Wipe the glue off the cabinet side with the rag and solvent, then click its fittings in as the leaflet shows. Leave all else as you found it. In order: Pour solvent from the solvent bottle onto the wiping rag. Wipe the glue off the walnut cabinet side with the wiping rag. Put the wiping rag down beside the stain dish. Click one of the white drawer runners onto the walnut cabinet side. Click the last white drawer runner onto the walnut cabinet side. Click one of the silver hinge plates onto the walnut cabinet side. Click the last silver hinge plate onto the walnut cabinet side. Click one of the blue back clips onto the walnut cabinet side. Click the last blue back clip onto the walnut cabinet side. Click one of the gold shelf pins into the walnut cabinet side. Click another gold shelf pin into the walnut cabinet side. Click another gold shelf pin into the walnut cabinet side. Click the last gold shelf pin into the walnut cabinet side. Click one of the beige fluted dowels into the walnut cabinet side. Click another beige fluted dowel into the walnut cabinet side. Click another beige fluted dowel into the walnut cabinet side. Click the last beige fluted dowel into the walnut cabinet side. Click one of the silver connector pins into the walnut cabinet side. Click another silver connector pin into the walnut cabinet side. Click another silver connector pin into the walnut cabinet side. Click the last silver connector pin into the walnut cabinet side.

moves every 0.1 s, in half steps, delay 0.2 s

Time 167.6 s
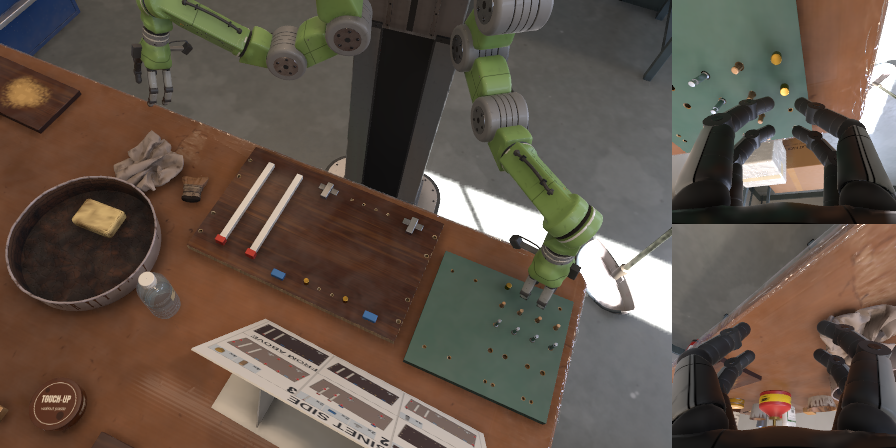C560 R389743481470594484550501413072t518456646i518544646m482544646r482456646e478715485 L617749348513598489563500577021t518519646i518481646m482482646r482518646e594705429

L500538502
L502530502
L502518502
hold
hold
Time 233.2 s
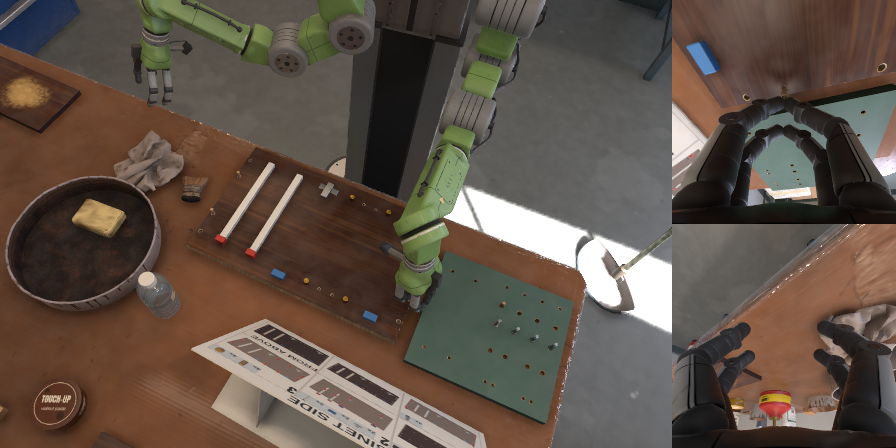C560 R389743481470594484550501413072t518456646i518544646m482544646r482456646e480712485 L551751344513599489565499576000t518506647i518493647m482493647r482506647e574696421

L502508502
L504508502t500493497i500510496m500509497r500491496
L506510503
L504512502m500509496r500491496
L504516502
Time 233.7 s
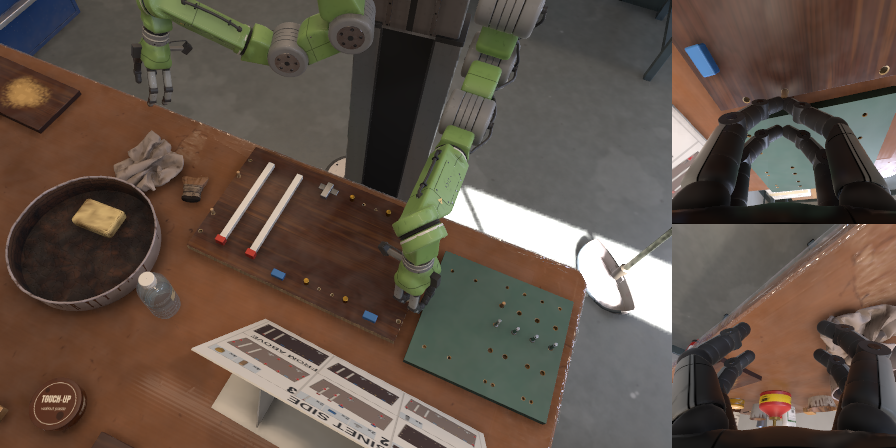C560 R389743481470594484550501413072t518456646i518544646m482544646r482456646e480712485 L551752344513598489565500576000t518505647i518493647m482493646r482505647e574697421

L504522502
L504528504i500511495
L503534506
L503536506
hold
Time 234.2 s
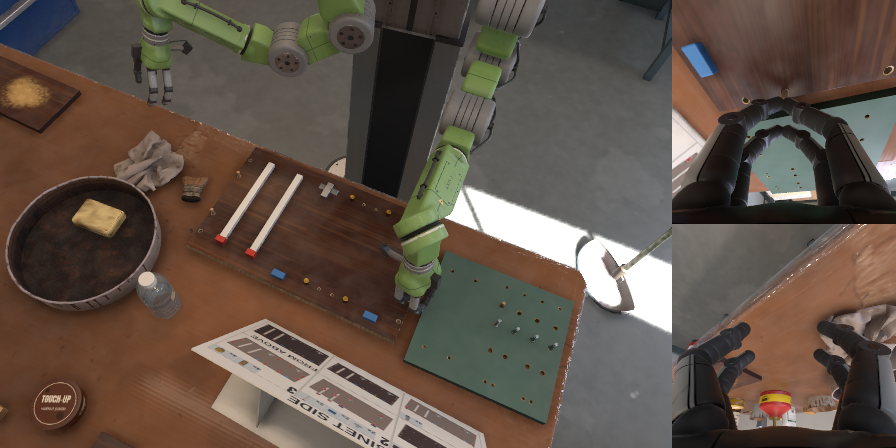C560 R389743481470594484550501413072t518456646i518544646m482544646r482456646e480712485 L551753344513599489565500576000t518504647i518493647m482493646r482505647e574698421

L503528506i500511496
L504518504
L502506502
L502496500
L502494500
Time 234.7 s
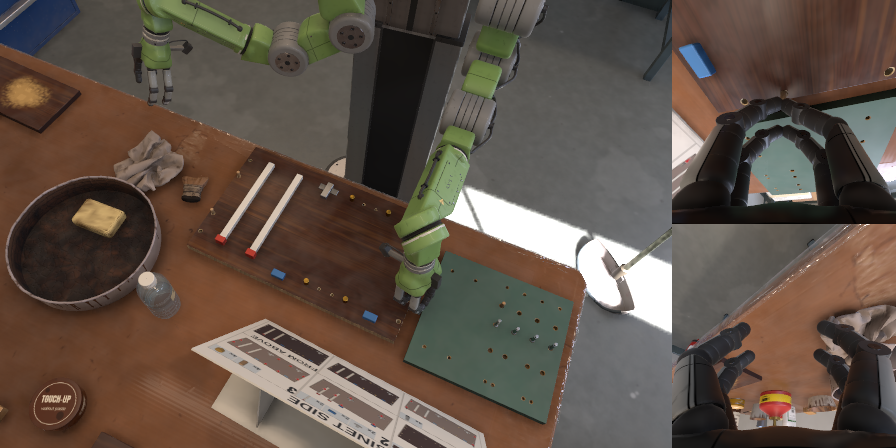C560 R389743481470594484550501413072t518456646i518544646m482544646r482456646e480712485 L551754344512599489565501576000t517503646i518492647m482493646r482505647e574698422

L502494502
hold
Li500512495m500509496r500490495
Lt500493496i500513494m500511495r500489494
L500500500t500492496i500514494m500512495r500488494
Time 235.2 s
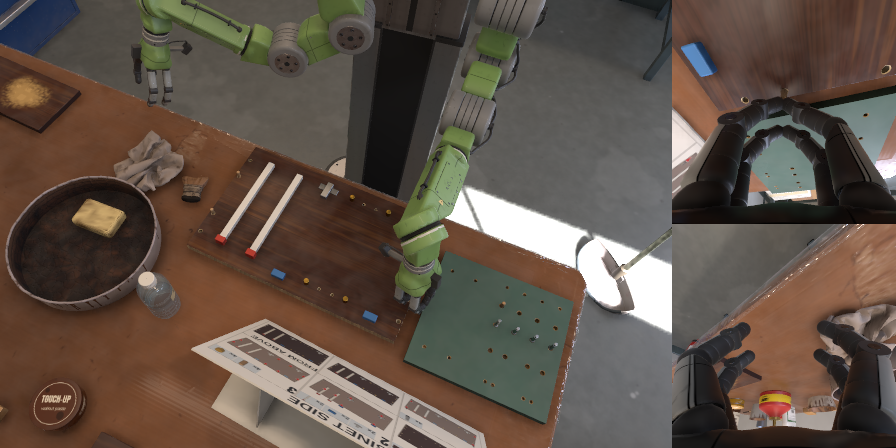C560 R389743481470594484550501413072t518456646i518544646m482544646r482456646e479712485 L551753344513599489565499576000t518504647i518493647m482493646r482505647e574697421

Lt500491496i500515493m500513494r500486494
L500504500t501490495i500517492m500514493r500485493
L502506500t501489495i500518491m500516492r500484492
L502510502t500491496i500515493m500513494r500487494
L504518504t500494498i500510496m500508497r500491496
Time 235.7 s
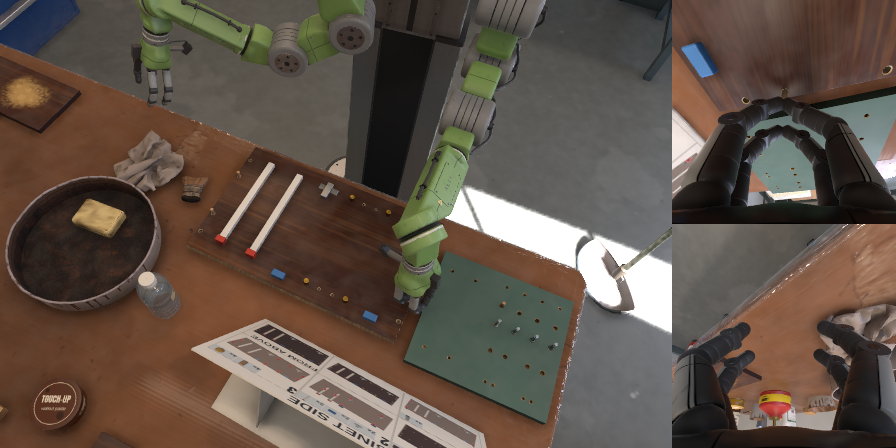C560 R389743481470594484550501413072t518456646i518544646m482544646r482456646e480712485 L551753344513598489565499576000t518504646i518493647m482493646r482504647e574697421

L503526506
L505538509
L505542509t501495498m500509496
Li500512495
L504524502
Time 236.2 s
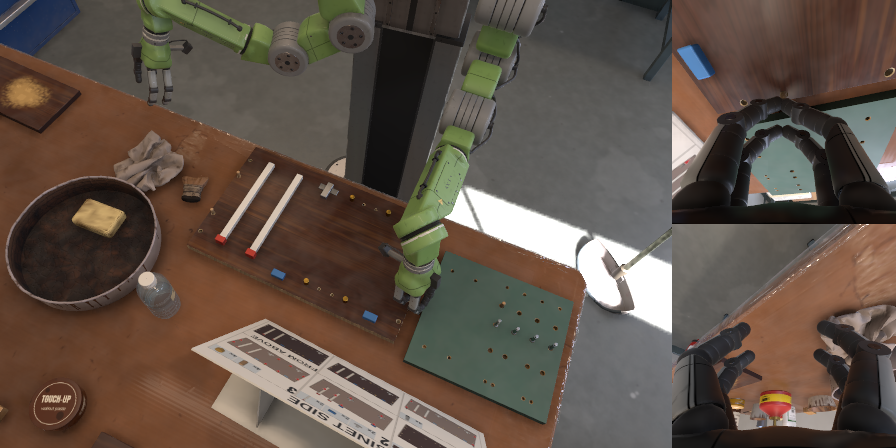C560 R389743482470594484550501413072t518456646i518544646m482544646r482456646e480712485 L551755345513599488565501576000t517502645i518491647m482493647r482504647e574698422

L502510498
L502498498
L502488498
L502486500
L502488500t500493497i500512495m500510495r500490495
